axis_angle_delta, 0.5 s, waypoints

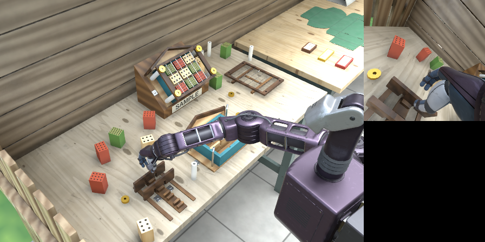R 565 208 88, 0 0 -100, 99 17 0, 30, tips 13 18 104, 20 61 105, 5 61 105, -8 34 56, -18 33 50. Base. Camera -187 591 1076, 60 -43 -67, -58 -81 0

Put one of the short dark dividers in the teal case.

position: -0.1 0.0 -4.0; rotation: -0.74 0.67 -0.05 0.6; gripper: 1.3; thumb: 0.0 0.8 0.0; index: -0.1 -0.8 0.0; middle: 0.0 -0.9 0.0; ring: 0.0 -0.1 0.0; little: 0.0 0.0 0.0
base: 0.0 0.0 0.0
